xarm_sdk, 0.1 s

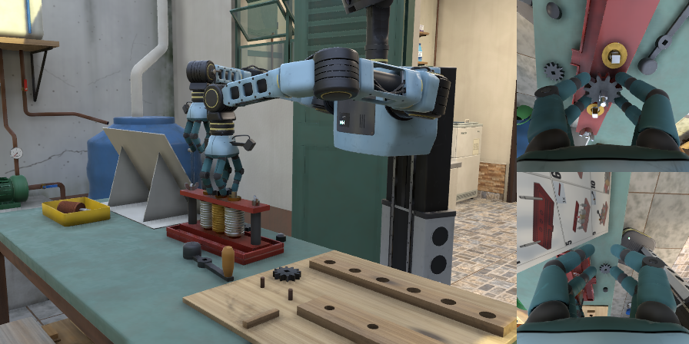R 494 -234 220, 0 1 -100, -92 -39 0, 20, tips 19 -18 131, 19 18 131, -19 18 131, -19 -18 131. L 510 37 144, 0 0 -100, 78 63 0, 32, tips 20 24 130, 19 -24 130, -19 -24 130, -19 25 130. Base. Camera 829 1156 363, -34 -93 -15, -94 35 0
right.set_servo_cartesian([494.3, -233.7, 219.6, -179.8, 0.2, -67.2])
right.set_gripper_position(154)
right.move_thumb(18.9, -18.4, 131.0)
right.move_index(18.6, 18.1, 130.6)
right.move_middle(-18.6, 18.3, 130.8)
right.move_ring(-18.6, -17.6, 131.4)
left.set_servo_cartesian([509.9, 37.4, 143.8, -179.9, 0.0, 129.0])
left.set_gripper_position(245)
left.move_thumb(19.5, 24.1, 129.9)
left.move_index(18.6, -24.4, 130.3)
left.move_middle(-18.6, -24.2, 130.3)
left.move_ring(-18.6, 25.0, 130.4)
base.move(0.0, 0.0, 0.0)

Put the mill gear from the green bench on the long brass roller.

right.set_servo_cartesian([494.5, -233.7, 219.6, -179.8, 0.2, -67.2])
right.set_gripper_position(158)
right.move_thumb(18.9, -18.6, 130.8)
right.move_index(18.6, 17.8, 130.4)
right.move_middle(-18.6, 18.6, 130.5)
right.move_ring(-18.6, -17.5, 131.5)
left.set_servo_cartesian([510.5, 37.0, 144.2, -179.9, 0.0, 129.0])
left.set_gripper_position(238)
left.move_thumb(19.5, 25.2, 130.0)
left.move_index(18.6, -25.5, 130.3)
left.move_middle(-18.6, -25.3, 130.3)
left.move_ring(-18.6, 26.1, 130.4)
base.move(0.0, -0.1, 0.0)
